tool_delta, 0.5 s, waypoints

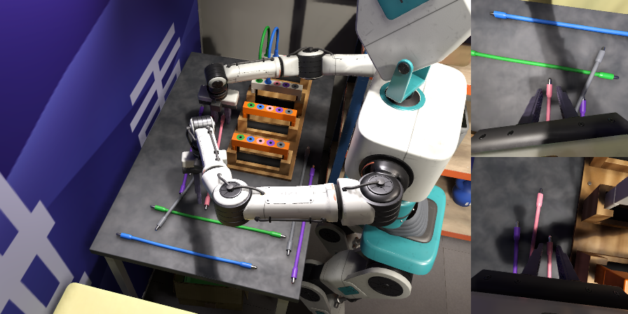R -47 1106 1098, 5 97 24, 97 0 -23, 33. L -87 1106 753, 2 97 -25, -100 0 -7, 36. Base. Camera 1120, 0 77 64, 100 0 0

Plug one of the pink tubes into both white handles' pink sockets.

R500500500500500500467 L500500500500499501464 B499500500
